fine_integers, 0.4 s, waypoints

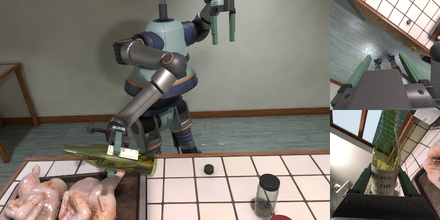R 456 -585 1099, 81 -57 14, -10 -37 -92, 62. L 388 -22 1287, 18 -10 -98, -13 -99 8, 80. Camera 938 -822 1539, -65 58 -49, 69 73 -6
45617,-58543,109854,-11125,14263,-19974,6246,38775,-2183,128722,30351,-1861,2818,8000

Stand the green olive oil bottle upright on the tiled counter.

49299,-49100,112515,-14289,9092,-20888,5254,45351,-3247,120379,27534,-5116,7636,8000
